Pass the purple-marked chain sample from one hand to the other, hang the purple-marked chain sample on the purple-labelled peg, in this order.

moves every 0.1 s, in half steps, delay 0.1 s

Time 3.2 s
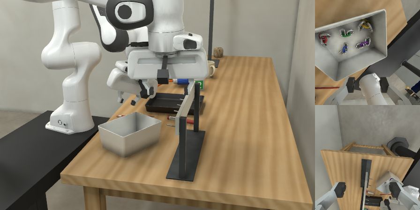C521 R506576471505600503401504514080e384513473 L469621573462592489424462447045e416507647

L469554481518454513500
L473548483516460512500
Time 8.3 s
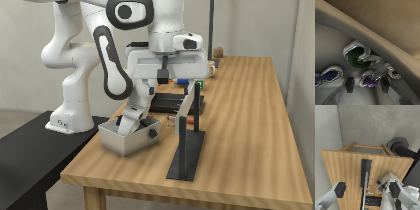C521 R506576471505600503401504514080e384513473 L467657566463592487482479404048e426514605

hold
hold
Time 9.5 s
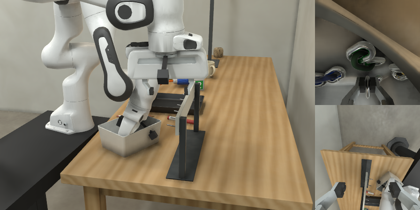C521 R506576471505600503401504514080e384513473 L466657567461592492481483403008e426515604

hold
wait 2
R496502500504500498468 L500494500
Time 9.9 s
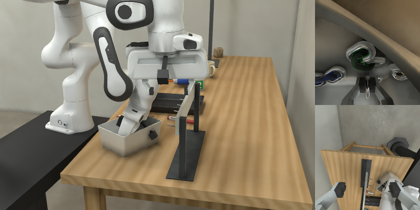C521 R506576471505600503401504514080e384513473 L466657567461592492481483403008e426515604

R492504500508502496500 L500486500
R484508500512504492500 L498476500
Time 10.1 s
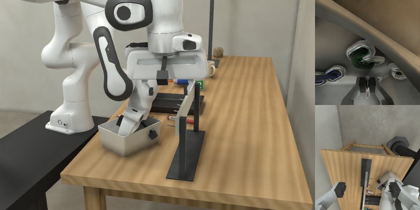C521 R506576471506600505401505515080e383513472 L466657567461592492481483403008e426515604

R478510503518506487500 L500466500
R470514503526506485500 L500452500
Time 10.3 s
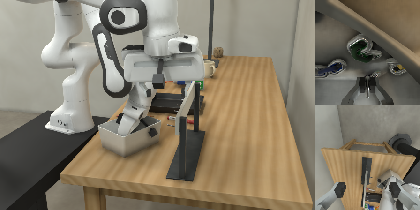C521 R504578472509599510402507517072e381511471 L466654567461592492481483403008e425514607

R466516503532508483500 L500442500
R464518505533508481500 L500432500
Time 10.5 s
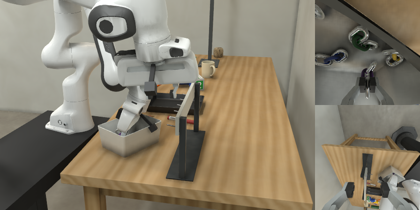C521 R500579472515597520403511520048e376510468 L466648567461592492481483403008e424511613

R464516507535508481500 L500426498498500500500
R464516509535508481500 L504426494494502492500
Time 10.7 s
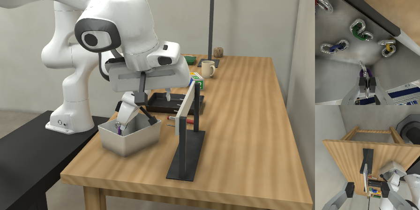C521 R498581472521593528404515524048e370508465 L466643567461592492481483403008e423509622

R464514511536508483500 L506428490492506484500
R466512513536508483500 L506430484487508478500
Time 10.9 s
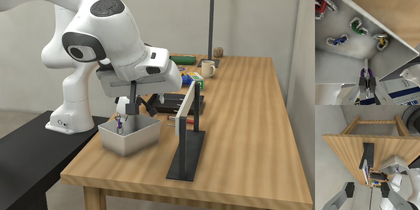C521 R493583474531585542406519530048e365507462 L467633566465593489480481404008e422507632

R468512515538506483500 L507432478483508472500e476502587
R468512517538506485500 L507434472483508468500e476506577
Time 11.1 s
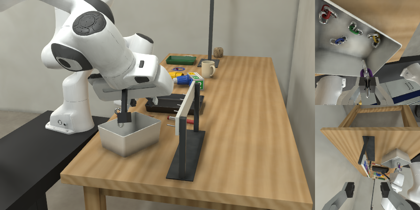C521 R489584475537576552409520535048e360506460 L467625564473595485475478406008e419507641

R470510517538506485500 L507434468485508468500
R473510519538504485500 L509434462485510468500
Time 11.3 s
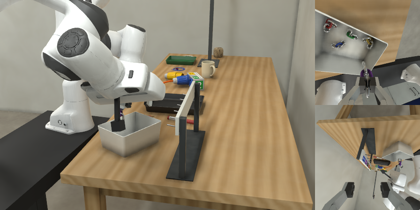C521 R486585477543566562411521540048e357506458 L468618561485597480469476408008e416507650

R475508521538504485500 L513432458485510466500
R475508523538504487500 L513432452487510466500
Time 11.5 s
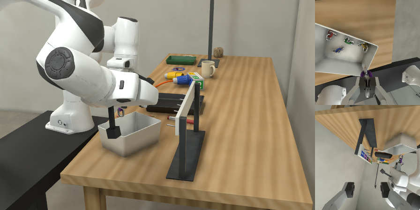C521 R484586479547557568412520544048e355507456 L469612557493597477464476410008e413508655

R475508523538502487500e493504480 L512432446487508466500
R475506527538502487500 L514434442489508466500
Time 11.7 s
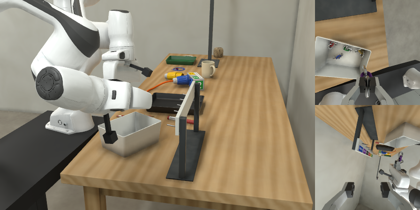C521 R480587482552541575415518549048e353507454 L471603551507595471456477413008e411508656

R477504529538502487500 L514434438489508466500
R477504529540500487500 L516432434489508464500
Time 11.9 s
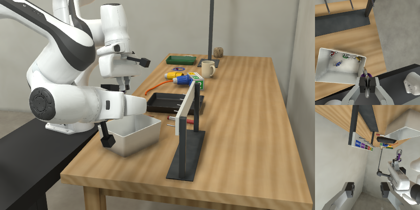C521 R477588485554527579416515552048e353507452 L472596544518593467451479415008e408508655

R479504529540500487500 L518432427491508464500
R481502531538498487500 L518432423493508464500
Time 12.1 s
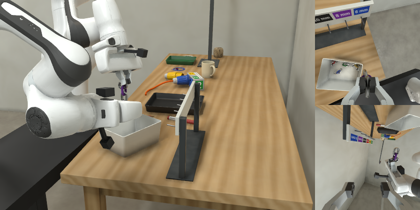C521 R476588488555516582417513554048e354507451 L474590539527589464447482417008e407507652

R481502535538498487500 L518434419493506464500
R483502535538498487500 L518438421493506466500
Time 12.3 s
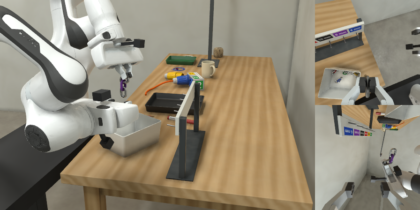C521 R473588492556498583417508556048e357507452 L476581528540583461442489419008e405506647

R483502533538496487500 L516442426495506470500
R487502530532496489500 L514456442495504478500
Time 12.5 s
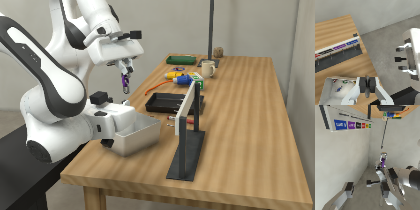C521 R471588496555484582418505556048e361507455 L478574520548577458439495421008e405506642

R489502524526496491500 L509472462498502484500
R493498518518498491500 L504486484
